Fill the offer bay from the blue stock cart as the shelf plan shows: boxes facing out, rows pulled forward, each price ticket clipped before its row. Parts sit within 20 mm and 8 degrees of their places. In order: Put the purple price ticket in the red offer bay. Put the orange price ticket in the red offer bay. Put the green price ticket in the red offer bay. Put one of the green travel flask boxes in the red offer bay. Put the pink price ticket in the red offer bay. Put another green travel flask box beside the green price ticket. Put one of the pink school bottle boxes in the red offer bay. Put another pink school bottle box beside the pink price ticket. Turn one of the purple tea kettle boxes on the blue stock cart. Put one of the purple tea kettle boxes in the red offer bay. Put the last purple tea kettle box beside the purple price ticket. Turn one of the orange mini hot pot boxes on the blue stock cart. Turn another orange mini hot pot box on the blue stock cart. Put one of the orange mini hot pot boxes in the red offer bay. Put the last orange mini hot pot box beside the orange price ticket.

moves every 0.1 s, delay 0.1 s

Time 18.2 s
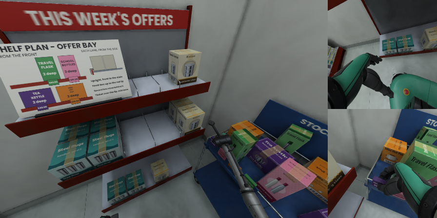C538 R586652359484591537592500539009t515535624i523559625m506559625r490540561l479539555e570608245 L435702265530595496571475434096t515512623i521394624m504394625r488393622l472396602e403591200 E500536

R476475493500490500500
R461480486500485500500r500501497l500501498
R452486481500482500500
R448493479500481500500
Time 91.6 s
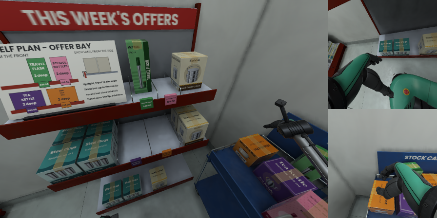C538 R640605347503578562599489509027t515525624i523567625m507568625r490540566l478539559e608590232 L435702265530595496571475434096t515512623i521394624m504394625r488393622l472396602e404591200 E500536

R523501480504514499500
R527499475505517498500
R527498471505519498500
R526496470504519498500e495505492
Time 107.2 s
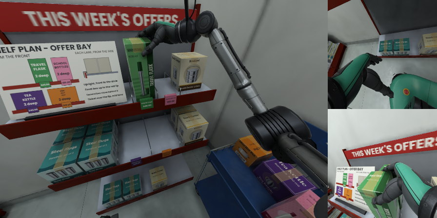C538 R481516363416554494471466589086t516494624i521598626m503592626r491594621l481603602e572555298 L435702265530595497571475434096t515512623i521394624m504394625r488393622l472396602e403591201 E500536

R499508506
R500504505
R501502504494500500500
R503502503496500501500
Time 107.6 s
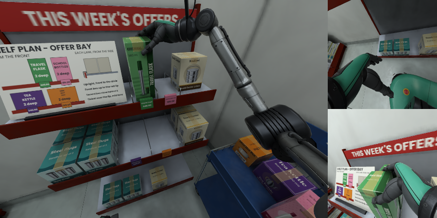C538 R481515363416554493471467590086t515494624i521598626m503593626r490593621l480601603e572554298 L435702265530595497571475434096t515512623i521394624m504394625r488393622l472396602e403591200 E500536

R505503501497500501500
R505505500498500501500
R503509500i499483503l495494503
R501512500
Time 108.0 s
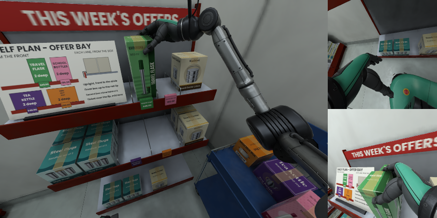C538 R483515362416553493471466589086t515494624i521598626m503593626r490593622l478601604e573555297 L435702265530595496571475434096t515512623i521394624m504394625r488393622l472396602e403591200 E500536

R500513501
R500514502
R500514503l496490505
hold
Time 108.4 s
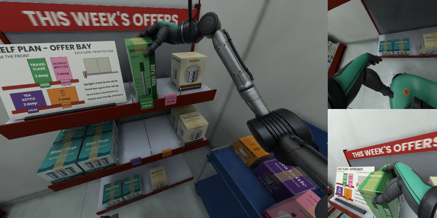C538 R483516362415553494472464589087t515494624i521599626m503593626r490593622l479605601e574556297 L435702265530595497571475434096t515512623i521394624m504394625r488393622l472396602e403591200 E500536

hold
R499511504
hold
R499510504t501529501m501488499l496488507
R499507503
R499505503
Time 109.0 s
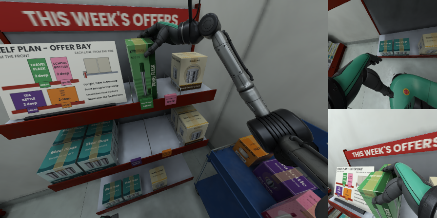C538 R483516362415553495471463589087t515494624i521599626m503593626r490593622l479605601e574557297 L435702265530595497571475434096t515512623i521394624m504394625r488393622l472396602e403591200 E500536

R499503503
R500503502i498483502r498496500
hold
R500504501
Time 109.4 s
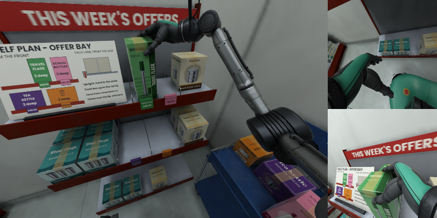C538 R483515362416553494471465589087t515494624i521598626m503593626r490591622l479603603e573556297 L435702265530595496571475434096t515512623i521394624m504394625r488393622l472396602e403591200 E500536

Rt501530501i498485502r498498500l498491505
hold
hold
R500502501
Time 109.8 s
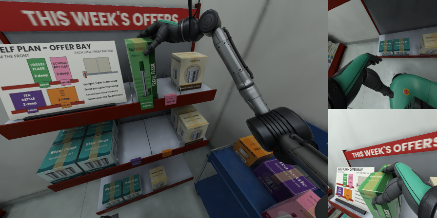C538 R483515362415553494471465589086t515493624i521596627m503593626r489591622l479601603e573555297 L435702265530595496571475434096t515512623i521394624m504394625r488393622l472396602e403591200 E500536

R500499501
R500497501i498488502r498500500l499494503
R500496501497500500500
R501497498499500501500t501531502i498487502m501488499r498498500l500499501e503497500
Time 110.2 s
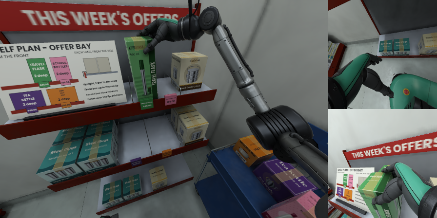C538 R483514362415553493471466590086t515493624i521596627m503593626r489591622l478597605e573554297 L435702265530595496571475434096t515512623i521394624m504394625r488393622l472396602e403591200 E500536

R501498496500500501500t501531501r499496500l501500500
R502499494501500501500
R501498494502500501500t502531501r499498500l496498501
R501501495502500501500
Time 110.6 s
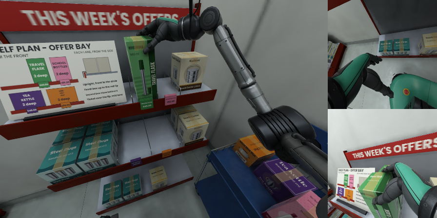C538 R483514361415552494472465589086t514493623i521596627m502593626r488591622l476596606e574554297 L435702265530595496571475434096t515512623i521394624m504394625r488393622l472396602e403591200 E500536

R501503496
R501505498
R501506499
R500506500
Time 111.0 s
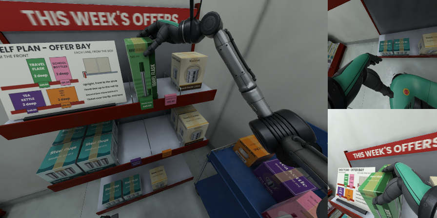C538 R483515360415552495472463589086t514493623i520597627m502593626r487591622l473593607e575557296 L435702265530595496571475434096t515512623i521394624m504394625r488393622l472396602e403591200 E500536

R500506500
hold
R501501499
hold
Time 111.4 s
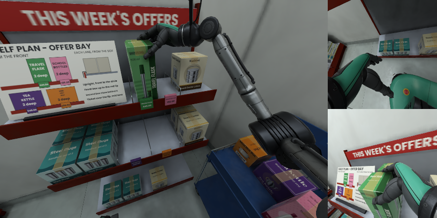C538 R483517360414552495472463589086t514494624i520597627m502593626r487591622l473593607e575558295 L435702265530595496571475434096t515512623i521394624m504394625r488393622l472396602e403591200 E500536

hold
Rt503530501i497486502r501498500
R499501499t501515502i499493501m501493500r501499500
Rt499500500i501500500m500499500r499500500
Rt500499500i500501500m500501500r499501500l500501500
Rt500498500i500501500m500501500r500502500
R500500500500500500500t500499500i499501499m500501500r500502500l500501500
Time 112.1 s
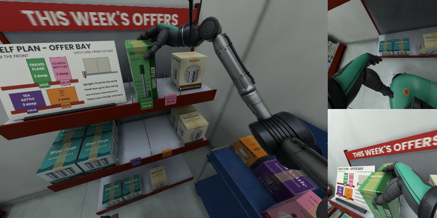C538 R483517360415552495472463589090t514492623i521599626m502595625r487593621l472594607e576558295 L435702265530595496571475434096t515512623i521394624m504394625r488393622l472396602e403591200 E500536

Rt500498500i500502499m500502500r500503500l500503499
R500500499t500495499i500510495m501511500r500510500l500507497
Rt501496499i500512494m502512499l500508496
Ri500508496m503510499l500505497
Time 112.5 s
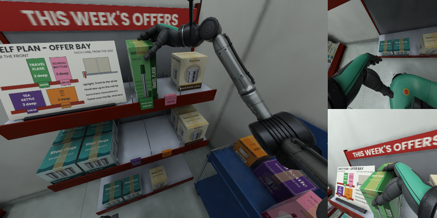C538 R483518360415552495472463589096t514489623i521603625m502600626r487598622l472597606e576558295 L435702265530595496571475434096t515512623i521394624m504394625r488393622l472396602e403591200 E500536

Rt501501501i500501501m502502500r501500500l500504498
Ri500499502m501498501r501499500
Ri500496503
Rt500505502i500495502m500497501r500502500
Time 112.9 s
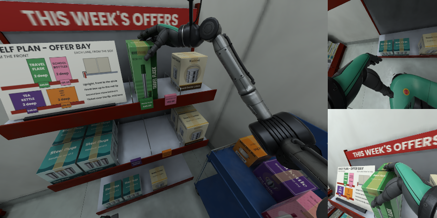C538 R483518360415552494472463589096t515487623i521611622m504608625r487603621l472604602e576558295 L435702265530595496571475434096t515512623i521394624m504394625r488393622l472396602e403591200 E500536

Rt500510503i500493502m500496500r500501501l500499500
R502495500t500514503i500493502m500496500r500498501l500497502
R505488500t500509502i500497501r501498501
R508479500i500497501m500495500r501499500l500495503
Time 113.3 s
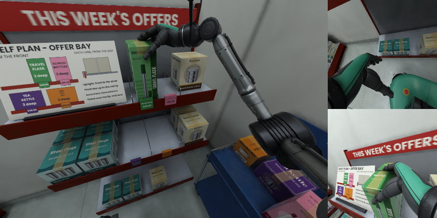C538 R483517360415552494472463589093t515495625i521603625m504604626r487606622l472603603e576558295 L435702265530595496571475434096t515512623i521394624m504394625r488393622l472396602e403591200 E500536

R512471500t500501501i500499501m500495500
R515466500500501500500t500495499i500501500m500502500r500501500l500503498
R520460499500502499500t500489497i501505499m500506500r500502500
R527472495499505499500
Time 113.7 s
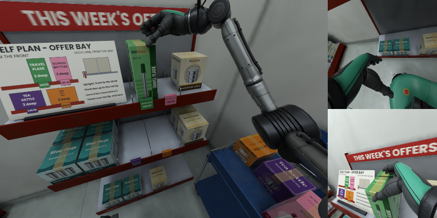C538 R488507360414551495473463589088t515498626i521601626m504601626r488605622l472599605e576552297 L435702265530595496571475434096t515512623i521394624m504394625r488393622l472396602e403591200 E500536

R536497489499510499500i500502499
R543522486498512499500
R544534485498511499500
R542538486498510499500e542526470
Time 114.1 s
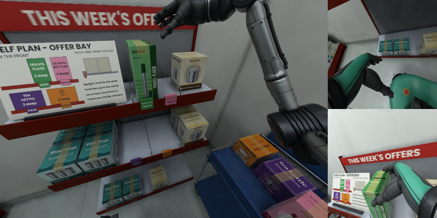C538 R501504357415553504482465592096t515489623i521602625m504606626r488607622l473601604e586552293 L435702265530595496571475434096t515512623i521394624m504394625r488393622l472396602e404591200 E500536

R539540488498509498500
R538541489498509498500
R537542489498509499500
R538543490499509499500
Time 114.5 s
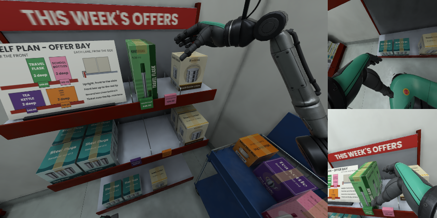C538 R517519352417554514495467594096t515488623i521601626m504606626r488607622l473601604e601562280 L435702265530595496571475434096t515512623i521394624m504394625r488393622l472396602e403591200 E500536

R538543490498508499500
R538543491498508499500
R537544493498508499500
R537544494498508499500
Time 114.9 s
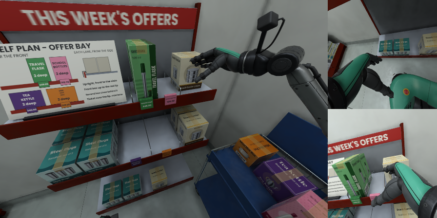C538 R532536348420555523506469595096t515488623i521601626m504606626r488607622l473601604e613568262 L435702265530595496571475434096t515512623i521394624m504394625r488393622l472396602e403591200 E500536

R536544495498509499500
R536544496498509499500
R536545497498509499500
R536545500498509499500
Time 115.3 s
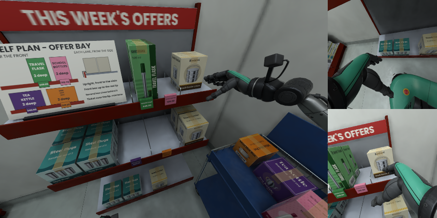C538 R547553346424557532518471594096t515488623i521601626m504606626r488607622l473601604e621568243 L435702265530595496571475434096t515512623i521394624m504394625r488393622l472396602e403591200 E500536

R536545503498509499500
R534543507498509500500
R533541511498509500500
R527535512498508499500
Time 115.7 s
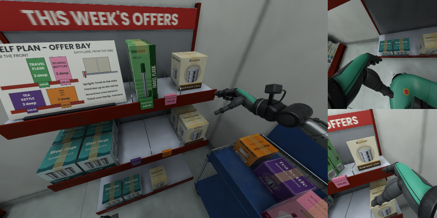C538 R561571348429558539529473592096t515488623i521601626m504606626r488607622l473602604e621572231 L435702265530595496571475434096t515512623i521394624m504394625r488393622l472396602e403591200 E500536

R519526512498506499500
R510514509
R504506504
R501501501500501500500
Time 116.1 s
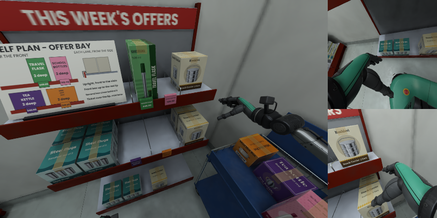C538 R569581352432559544536475590096t515488623i521601626m504606626r488607622l472602604e619576230 L435702265530595496571475434096t515512623i521394624m504394625r488393622l472396602e403591200 E500536

hold
hold
hold
R500500500
B498499496
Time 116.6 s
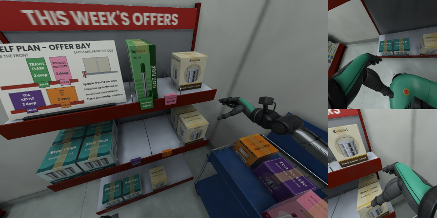C538 R569582353433559544537475590096t515488623i521601626m504606626r488607622l472602604e619576230 L435702265530595496571475434096t515512623i521394624m504394625r488393622l472396602e403591200 E500536

B489497485
B476494469
B463492452
B454490439
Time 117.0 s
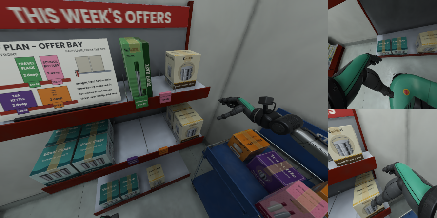C539 R570582352433560544537475590096t515488623i521601626m504606626r488607622l472602603e619576231 L436702263530595496571475434096t515512623i521394624m504394625r488393622l472396602e404591198 E500536

B446489430
B443488426
B444489426
B448490431
